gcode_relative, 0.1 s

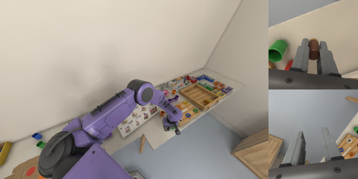R 418 -340 437, 0 1 -100, -18 98 1, 33. L 522 19 76, -1 -2 -100, -56 83 -1, 20. Base. Head 35 42. Camera 119 47 770, 61 43 -67, 57 -82 0

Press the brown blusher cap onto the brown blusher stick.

T2 G91 G1 X-14.5 Y13.2 Z12.3 A-1.2 B1.6 C1.2 S0.0
